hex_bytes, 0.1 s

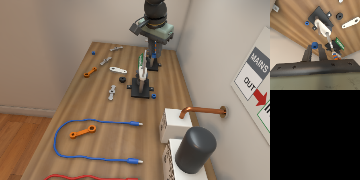R 106 293 571, 19 96 22, -76 0 65, 19. Base. Camera 493, 7 64 76, 99 -10 0

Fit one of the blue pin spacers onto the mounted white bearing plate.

86484A7FB7DF805782FF4800800800
